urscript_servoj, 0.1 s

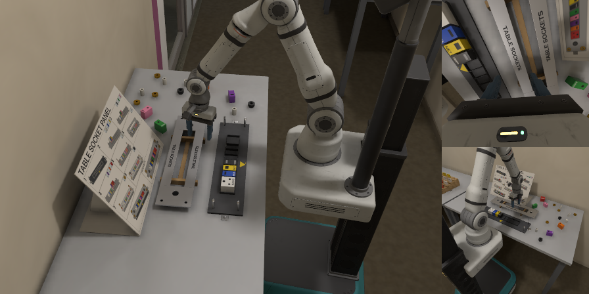R joints -2 22 125 1 33 -81, 476 13 95, 0 1 -100, 99 -15 0, 64. Torso joints 480. Base. Camera 179 1176 1145, 14 -72 -68, -98 -20 1
servoj([-0.0262, 0.3819, 2.1857, 0.0149, 0.5765, -1.4110])
rq_move(108)
set_torso([0.480])
set_base([0.000, 0.000, 0.0000])

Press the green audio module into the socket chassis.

servoj([0.0365, 0.4885, 2.0056, -0.0018, 0.6468, -1.3630])
set_base([0.000, 0.000, 0.0002])
